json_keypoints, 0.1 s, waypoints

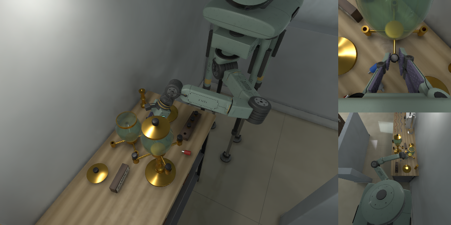R 728 -128 75, 44 -29 -85, -54 -84 0, 20. Base. Camera 1170 336 922, -52 -40 -76, -60 80 -1
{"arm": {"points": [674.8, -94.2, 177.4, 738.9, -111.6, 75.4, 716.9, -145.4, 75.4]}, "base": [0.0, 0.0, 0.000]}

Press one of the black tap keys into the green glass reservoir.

{"arm": {"points": [674.7, -94.6, 171.5, 736.7, -115.0, 69.5, 719.3, -141.9, 69.4]}, "base": [0.7, 0.1, 0.000]}
